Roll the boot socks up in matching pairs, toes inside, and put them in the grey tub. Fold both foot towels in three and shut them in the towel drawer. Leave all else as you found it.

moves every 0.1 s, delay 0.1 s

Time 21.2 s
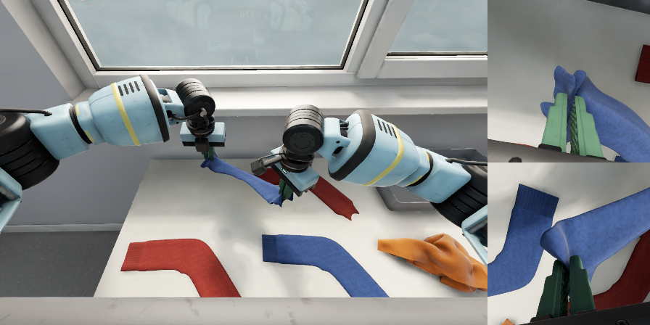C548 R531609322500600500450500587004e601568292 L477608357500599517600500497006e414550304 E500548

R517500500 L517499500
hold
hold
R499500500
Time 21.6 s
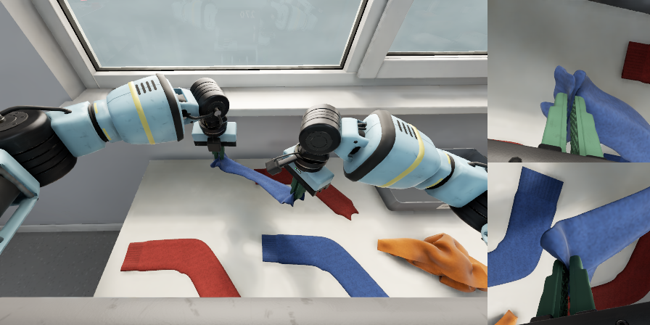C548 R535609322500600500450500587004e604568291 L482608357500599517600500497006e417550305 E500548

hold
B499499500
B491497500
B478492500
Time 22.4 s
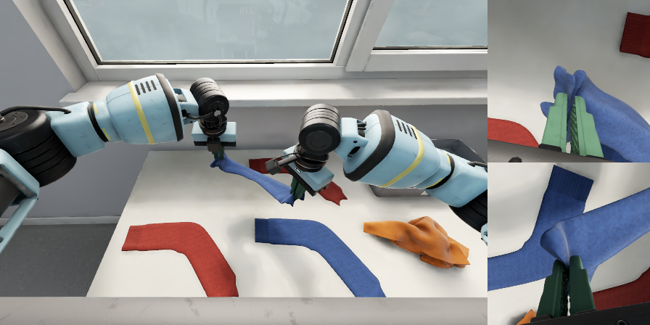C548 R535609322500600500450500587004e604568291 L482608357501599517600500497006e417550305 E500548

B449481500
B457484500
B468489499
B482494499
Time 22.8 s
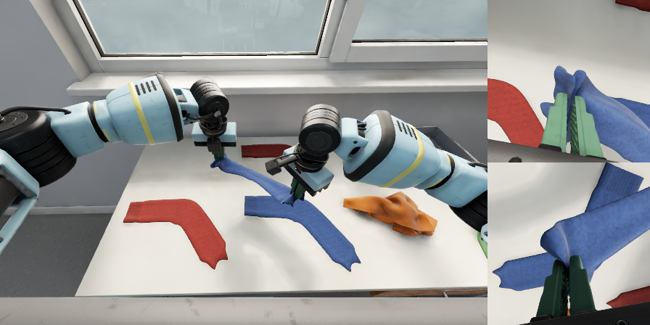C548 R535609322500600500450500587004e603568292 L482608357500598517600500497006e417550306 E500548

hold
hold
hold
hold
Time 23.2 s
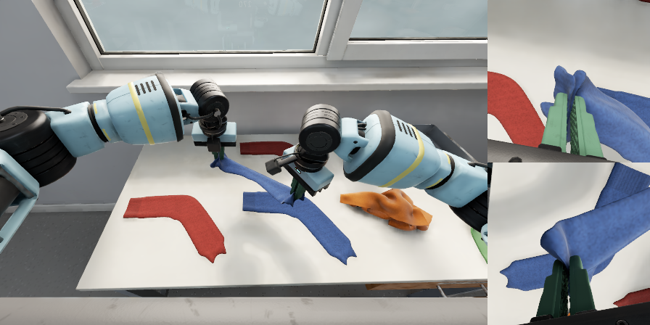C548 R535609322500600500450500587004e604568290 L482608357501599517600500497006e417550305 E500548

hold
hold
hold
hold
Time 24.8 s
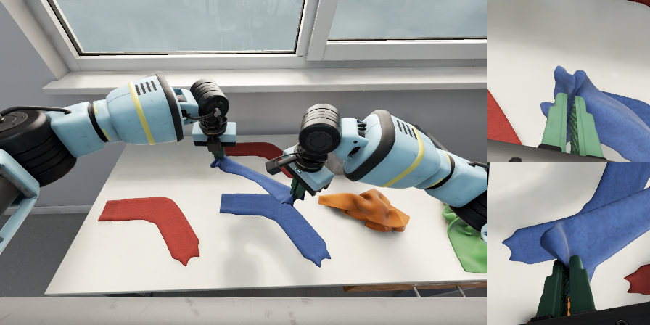C548 R535609322500600500450500587004e604568291 L482608357500599517600500497006e417550305 E500548

B501482499
B501489499
hold
hold
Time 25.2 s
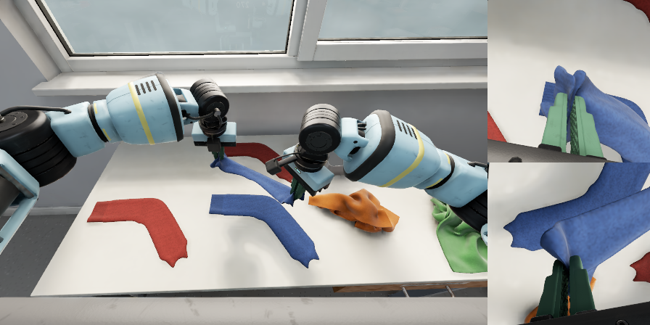C548 R535609322500600500450500587004e603568291 L481608357500599517600500497006e417550305 E500548

hold
hold
hold
hold
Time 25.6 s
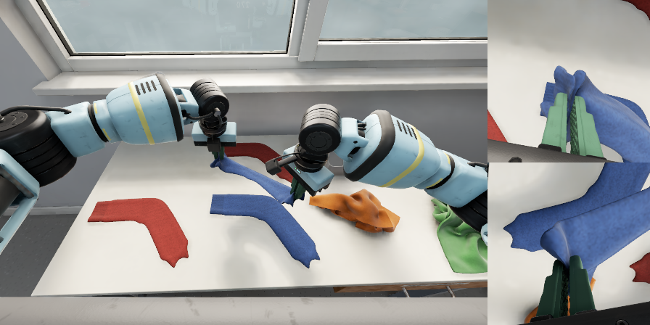C548 R535609322500600500450500587004e604568291 L482608357501599517600500497006e417550305 E500548

hold
hold
hold
hold
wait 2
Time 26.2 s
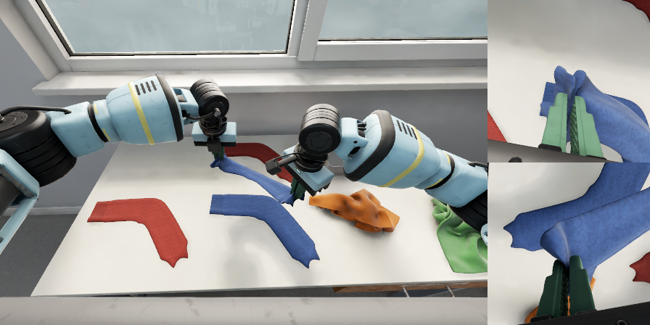C548 R535609322500600500450500587004e604568291 L482608357501599517600500497006e417550305 E500548

hold
R510506502 L510506502
R521511505 L521511505
R526514506 L527514506
R525513506 L526513506
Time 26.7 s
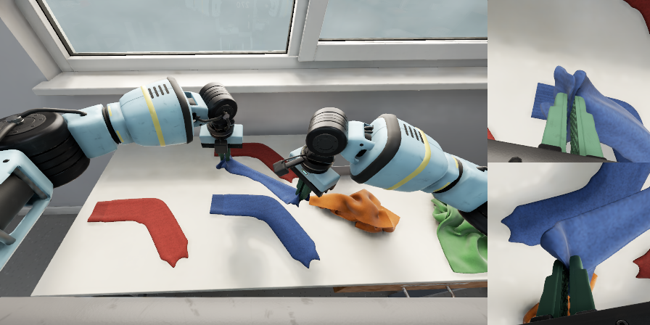C548 R542613324500600500450500587004e609569287 L489612359501599517600500497006e425552306 E500548

R524513505 L524514505
R524513505 L523514506
R524513505 L524513506501500500500
R523513505 L523513505
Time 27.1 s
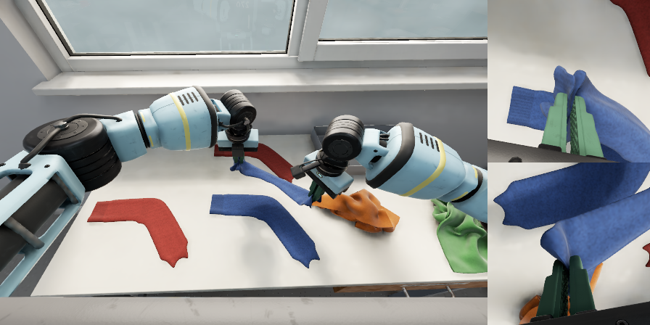C548 R553619326500600500450500587004e615570281 L499618361500599517600500497006e437555307 E500548

R513514502 L514514502
R503514499 L504514500
R498514498 L498514498
R497514497 L497514497
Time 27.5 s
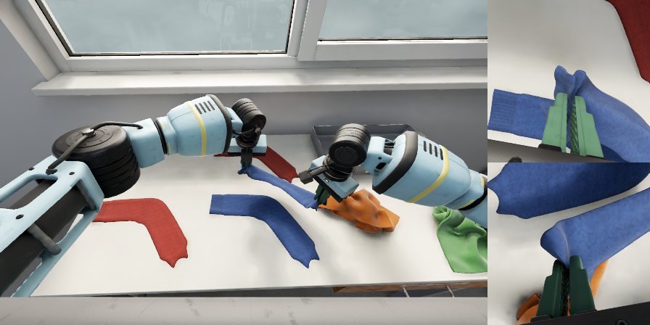C548 R556625326500600500450500587004e617572279 L503624361500598517600500497006e441558306 E500548

R496513493 L496513494
R494512490e500503498 L494511490
R493511489 L492511488
R492510489 L492511489
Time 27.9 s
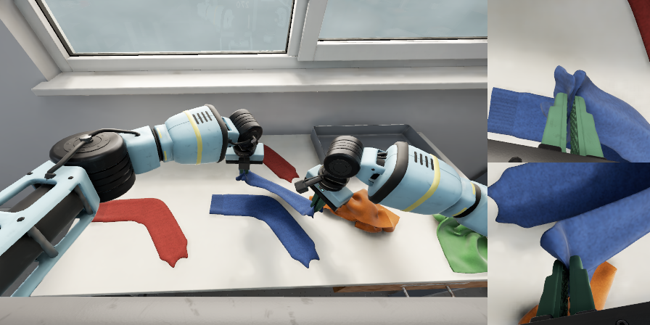C548 R553630323500600500450500587004e616574278 L500629358501598518600500497006e437561306 E500548

R492511488 L493511489
R493510489 L493510489
R493510489 L493511489
R493511489 L493512490
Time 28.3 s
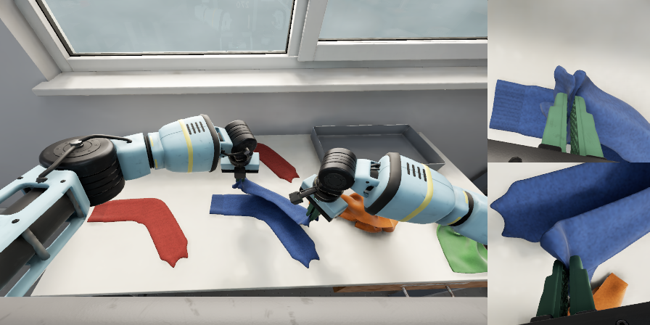C548 R550634318500600500450500587004e616576277 L497633354500598518600500497006e433563305 E500548

R494512490 L493512490
R494512490 L494511490
R494511490 L494511490
R493511490 L493512490
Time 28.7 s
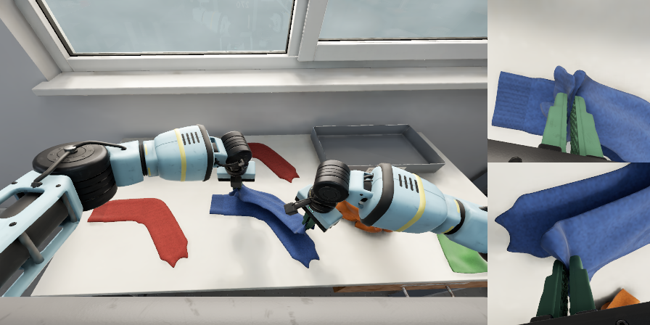C548 R547640313500600500450500587004e615580276 L494639349500598518600500497006e428566304 E500548

R493513491 L494513490
R494514491 L494514491
R495515491 L494515491
R495515491 L495515491
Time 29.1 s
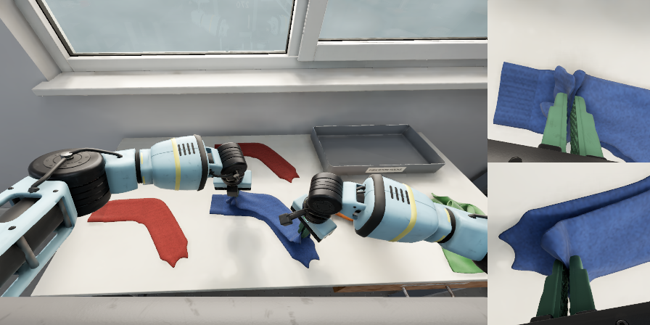C548 R545645310500600500450500587004e614583275 L492644345500598517600500497006e426568303 E500548

R495515492 L495514493
R496513494e498504499 L496513494
R498508497e499501501 L498509496
hold
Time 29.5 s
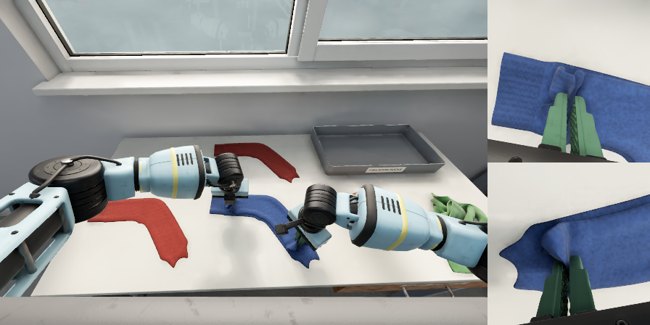C548 R543651307500600500450500587004e612585274 L490650342500598517600500497006e424571302 E500548

hold
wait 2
R499501499 L499501499
R498502498 L499502498
R497503497 L499503497
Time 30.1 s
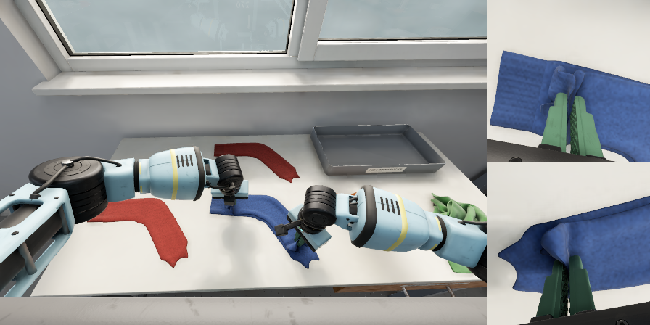C548 R543651306500600500450500587004e612586274 L490651342500598517600500497006e423572302 E500548

R497503498500500500510 L499502497500500500503
R498502499500500500505 L499502498
R500501499500500500511 L499501499500500500508
R501501498 L498501500
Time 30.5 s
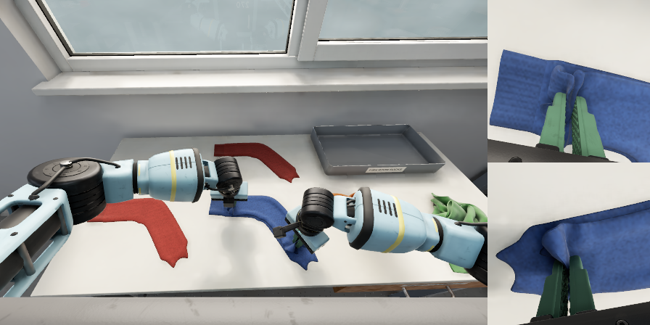C548 R542652306500600500450500587004e611586275 L490651341501598518600500497009e423572302 E500548

R502500497500500500519 L496501500500500500508
R502500496 L495501500
R502500496500500500508 L495500500500500500507
R503501496 L495500501
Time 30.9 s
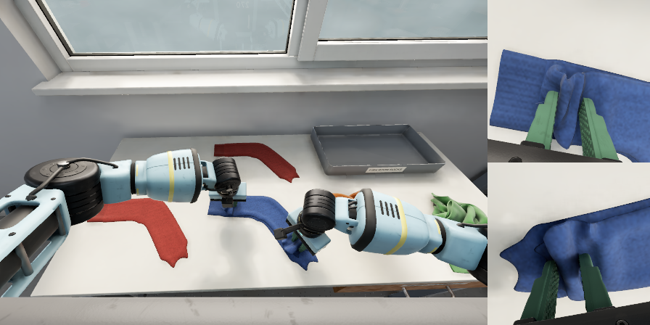C548 R542652305500600500450500587023e612586274 L488651341501598518600500497024e422572301 E500548

R503500497500500500507 L495501501500500500508
R503500497 L496501501
R502500497500500500508 L496500500500500500508
R502501496 L495500500
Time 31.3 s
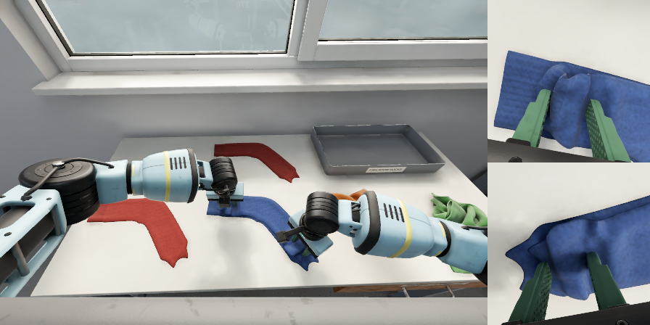C548 R544652303500600500450500587045e614586272 L486651341501598518600500497045e419571301 E500548

R502500496500500500508 L495501500500500500508
R502500496 L495501500
R502500496500500500508 L496501500500500500507
R503501496 L496501500
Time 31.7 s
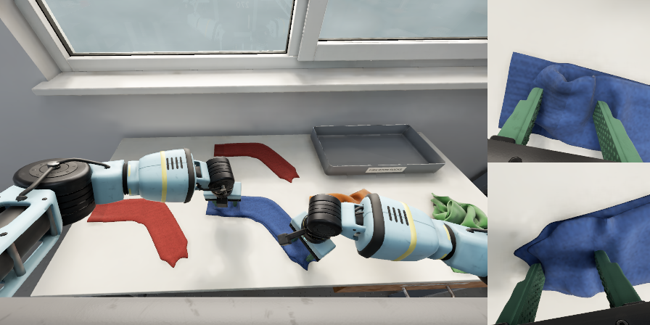C548 R544652301500600500450500587061e615586271 L484651341501598518600500497060e418571301 E500548

R503501496 L496500500
hold
L498501501
R500500500
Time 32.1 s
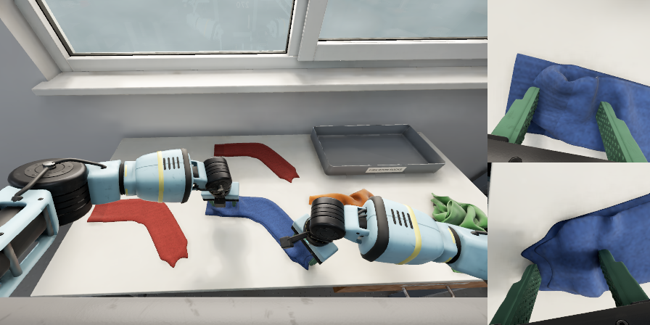C548 R545652300500600500450500587062e616586270 L483651341501598518600500497061e417571300 E500548

hold
hold
R500501500 L499495500500500500503
R500502501501499501500 L498490500500500500506
R500502501502499501500 L497488501
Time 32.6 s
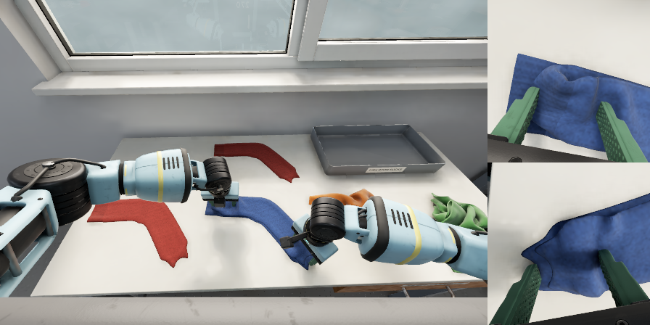C548 R545652300500600500450499587062e616586270 L482650341501598518600500497068e416570301 E500548

R500502500502499501494 L498488500
R499502501502500501500 L498488500
R499502502501500501491 L496488500
R499501503500500500500 L489490499
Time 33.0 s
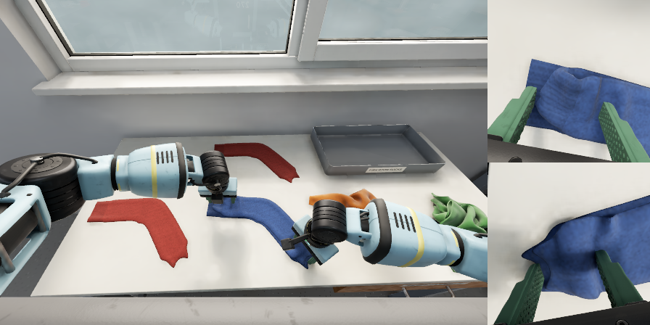C548 R545653300498600503449496586056e617586269 L482645341501598518600500497067e414568301 E500548

R499501503499500500493 L481491497500500500503
R498502503 L477492495
R498501503500500499495 L477492495
R498501503 L477492495
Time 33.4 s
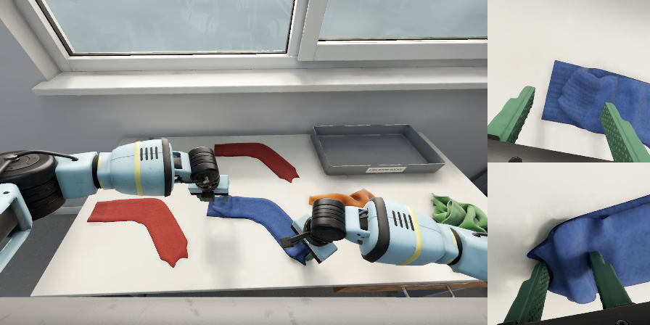C548 R545653301498600503449496586044e616586270 L474641340501598518600500497070e407565299 E500548

R499502502500500500495 L477492495
R499502503 L477492495499499500500
R499502502499500500494 L477492495
R498501503 L477492495
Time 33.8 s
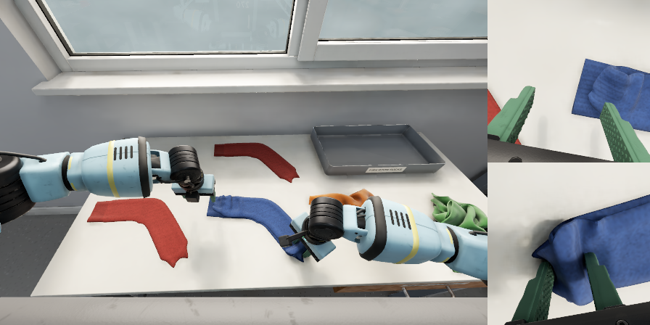C548 R544653303498600504449496586029e615586271 L463637337501598517600500497070e395561295 E500548

R499502502500500500495 L477493495
R499502503 L477493495
R499502502500500499494 L477492495
R498502503 L477492496
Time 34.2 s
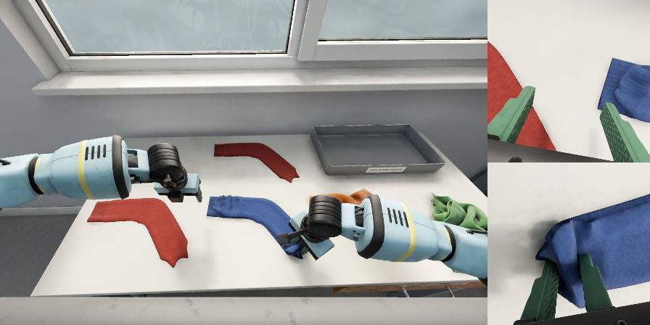C548 R543653304498600504449495586018e614587272 L453634335501598517600500497070e386559289 E500548

R499502502499500500495 L477492496
R499502503 L477492495500499500500
R499502502500500500495 L477492495
R499502502 L477493495
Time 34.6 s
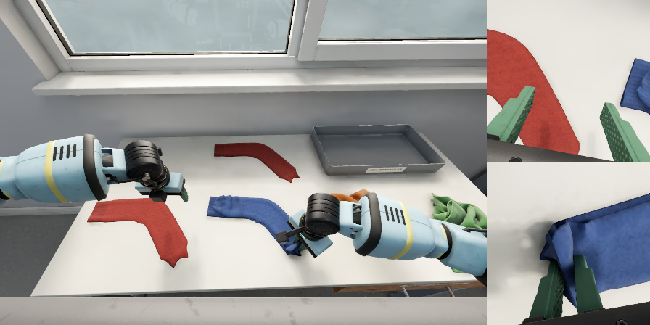C548 R543653305498600503449496586008e613587272 L443630333501598518600500498070e378556283 E500548

L477492495
L477492495
L479493495
L487496497
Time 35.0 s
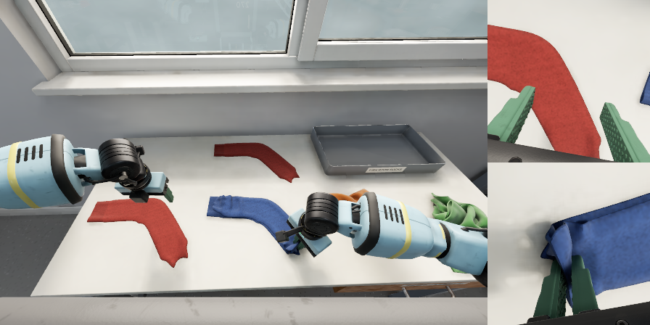C548 R542653305498600504449496586008e613587272 L433627331501598518600500498070e371554276 E500548

hold
hold
hold
R501499500496501498500
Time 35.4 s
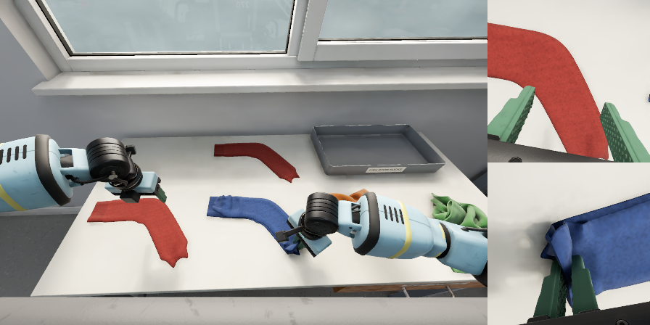C548 R542653305498600504449496586008e613587272 L430626330501598518600500498070e371553275 E500548

R502496501493500496500
R502494502492500495500
R502493501492500495500
R502493500492500495500e491494512
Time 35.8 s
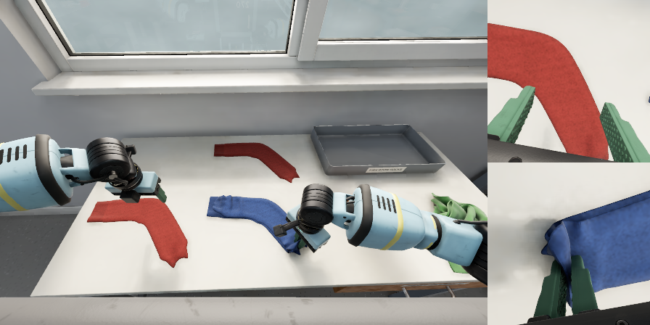C548 R543651305504600494449507586007e611586275 L430626330501598518600500498070e371553275 E500548

R502492501492500495500
R501493501491500494500
R499495501489500494500
R498496502489500493500
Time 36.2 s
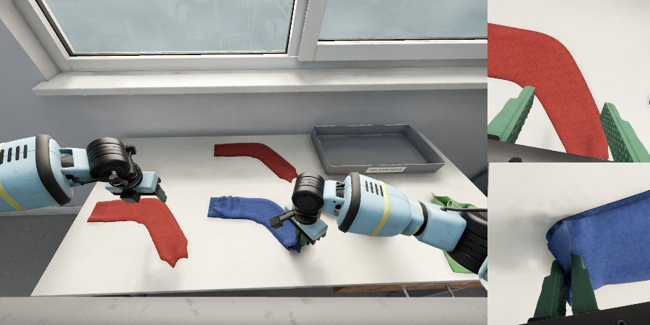C548 R544648306511598481450522584007e606584280 L430626330501598518600500498070e371553275 E500548

R498496503489500493500
R499496502489500493500
R499495502489500493500e481493515
R498495503489499494500e481488517
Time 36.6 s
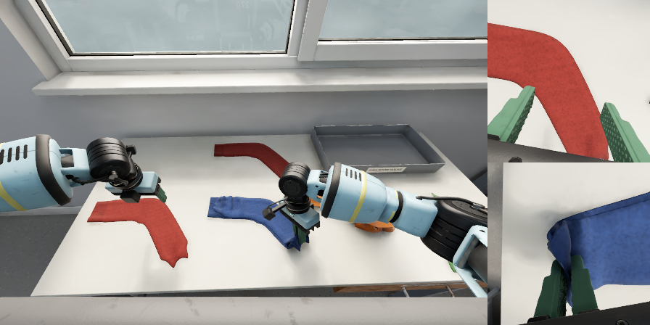C548 R543646307522590463454543578007e596583288 L430626330500598518600500498070e371553275 E500548

R498496503489500494495e480487516
R498499503490500493500e478489515
R498501504490500493500e476491514
R498502504489500494500e474493512
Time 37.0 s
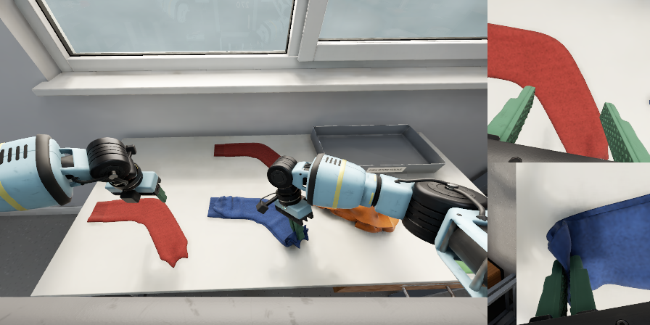C548 R542645308529582451458557571005e589579293 L430626330500598518600500498070e371553275 E500548

R497501505489500494500e471493511
R497501505490500493500e469494509
R497503505490499493500e467497507
R497505505490499494500e464500505
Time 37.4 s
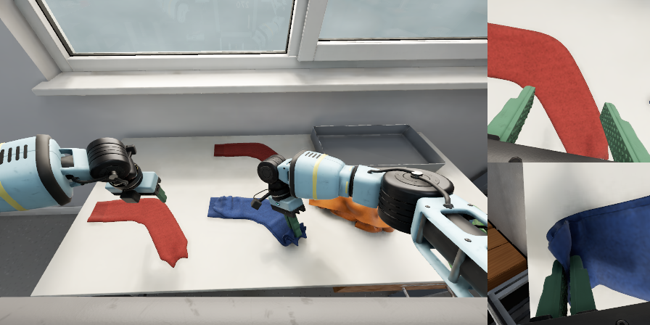C548 R541645310536570438465572560005e577577298 L430626330500598518600500498070e371553275 E500548

R498507504491500494500e464503501
R499505503495500496500e476503500
hold
hold
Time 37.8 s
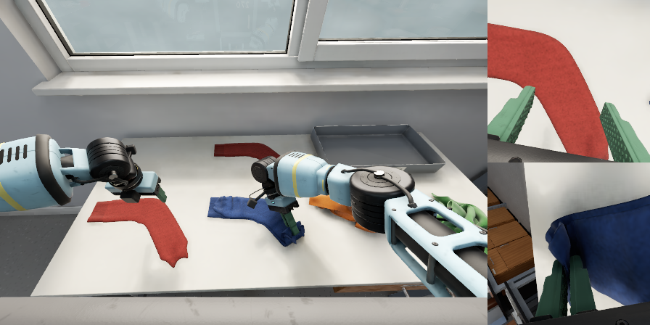C548 R540647311541560431470580552005e563577299 L431626330501598517600500498070e371553275 E500548

L500499500
hold
hold
R498500502499500500500
R496500505
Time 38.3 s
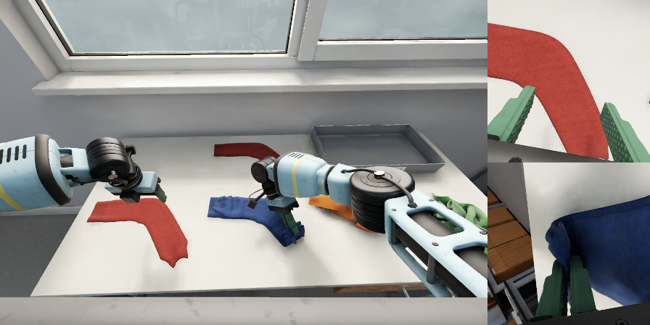C548 R540647312541561432469580552005e563577299 L430626330501598518600500498070e371553275 E500548

R495500507e486497501
R495500507500500500500e485495501
R496500508
R496500507
